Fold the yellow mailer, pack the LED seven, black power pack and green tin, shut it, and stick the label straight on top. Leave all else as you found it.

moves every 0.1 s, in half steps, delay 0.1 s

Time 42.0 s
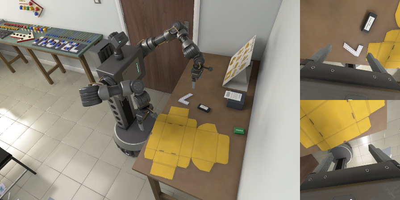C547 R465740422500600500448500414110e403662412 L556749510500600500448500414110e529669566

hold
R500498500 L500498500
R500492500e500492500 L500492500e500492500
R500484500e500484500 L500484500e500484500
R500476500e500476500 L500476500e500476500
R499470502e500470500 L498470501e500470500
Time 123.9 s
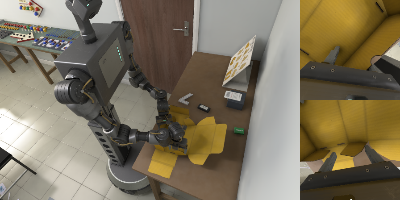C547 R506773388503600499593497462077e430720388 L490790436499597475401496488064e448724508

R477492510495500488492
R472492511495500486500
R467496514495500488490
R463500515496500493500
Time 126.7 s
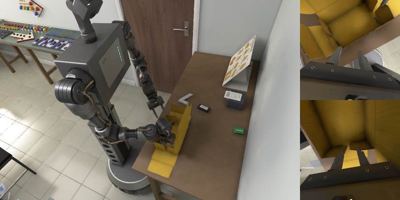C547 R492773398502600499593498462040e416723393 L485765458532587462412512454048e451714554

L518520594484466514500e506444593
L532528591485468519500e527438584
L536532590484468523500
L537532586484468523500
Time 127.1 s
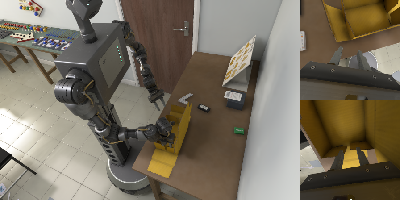C547 R492773398502600499593498462040e416723393 L489770476531586460424497435045e454702571

L541532577484468523500
L560538547486470523500
L581542513486472523500
L598542483486474523500
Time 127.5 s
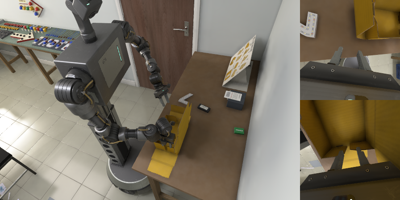C547 R492773398502600499593498462040e416723393 L500777487527586456440479423045e460697575

L602538467488478522500
L603526449491486516500
L593512440494494509500
L561498442
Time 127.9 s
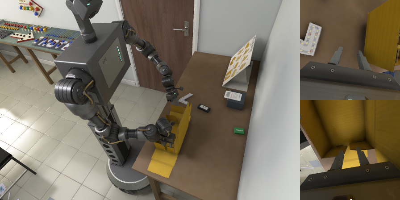C547 R492773398502600499593498462040e416723393 L519782478522585453452467419045e472703562

L527488451
L505476458495502497500
L499466456488506493500
L496464451482508491500
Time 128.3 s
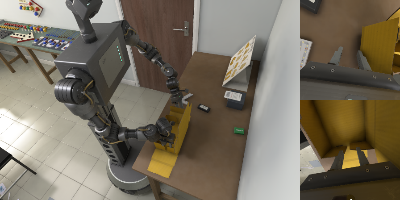C547 R492773398502600499593498462040e416723393 L522779471523584450451466420045e475704558

L498468446482506491500
L496474445488504493500
L492480444493502494500e499514479
L490488444501498496500e504516470
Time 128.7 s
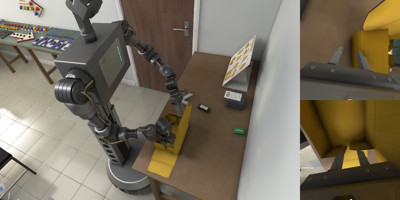C547 R492773398502600499593498462040e416723393 L521773460525577441445461426045e473706556

L488494443505496497500
L475502439509494498500
L462512440513494499503
L465524451519490499503
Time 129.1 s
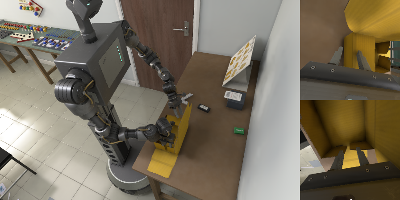C547 R492773398502600499593498462039e416723393 L517772450529579445447465422045e472711547

L486530474524488496500
L497526489519490497500
L501518496
hold
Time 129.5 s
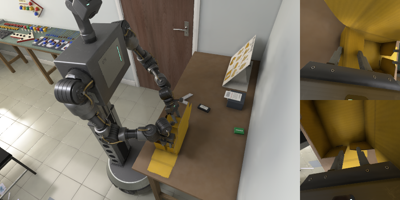C547 R492774398502600499593498462039e416723393 L515775446533583456452475416048e470714541

hold
hold
hold
hold
R492528500501504504500 L515522498515498498496
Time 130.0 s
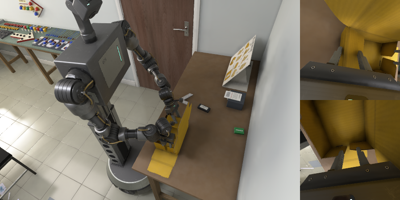C547 R492774398502600499593498462039e415723393 L515775446533583456452475416048e470714540

R492526500501506504492 L524534496526494495494
R492524500501506504500 L524544496535488493500
L515546500539484494500
R490518499 L509544505537482491500
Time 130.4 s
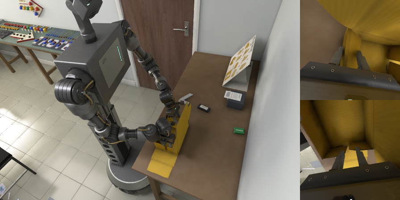C547 R492774398502600499592497460032e415723393 L518781445538588472455490411042e473716531

R490514499 L508536510534484490466
R490510499 L507522512521488491500
R494506500 L502510507
R496506499 L503510511
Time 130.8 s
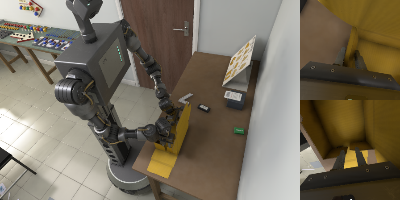C547 R491774398502600499591498459031e415723393 L519785446544589489463507407027e477715525

R498504499 L504510507
L504510507509498498500
L506510508504500501500
R502504501 L504510507499502504496
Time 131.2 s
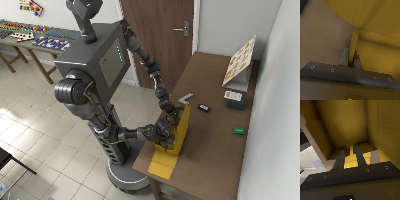C547 R490774398500600499591499459031e415723394 L519785447544589488462506408011e477715527

R502506501 L504512507495504505500
R502510499 L502520507495504505500
R502510499 L502528507e501500502
R502510499 L502534507
